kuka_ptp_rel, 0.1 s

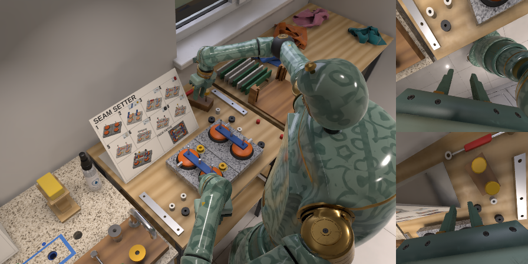R joints 51 77 -57 93 107 -84 80, 449 -477 134, 15 9 -98, -65 -74 -17, 27. L joints 74 34 -89 130 106 -113 58, 313 100 140, 0 0 -100, -96 -27 0, 40. Torso joints 367. Base. Camera 302 548 1123, 9 -63 -77, -99 -16 2

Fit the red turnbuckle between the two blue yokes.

R: PTP_REL {A1 0.05, A2 0.47, A3 0.17, A4 -2.24, A5 -1.16, A6 1.56, A7 7.83}
L: PTP_REL {A1 0.00, A2 0.02, A3 -0.01, A4 0.05, A5 -0.01, A6 0.00, A7 0.03}
